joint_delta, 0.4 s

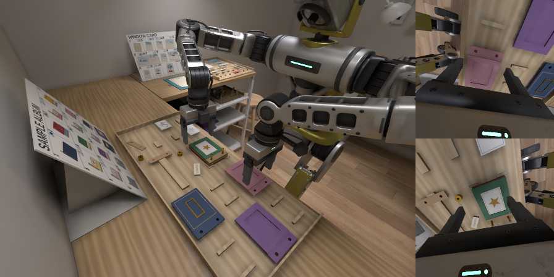R joints 103 36 -111 108 -83 74 -16, 417 -132 75, 0 0 -100, -100 9 0, 93. L joints 101 34 -109 117 -88 74 -7, 366 102 62, 0 0 -100, 100 3 0, 90. Torso joints 354. Base. Camera 726 324 472, -49 -64 -59, -80 60 2

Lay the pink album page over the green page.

R489521493393514510539499 L499433506467512492532500 B500500500
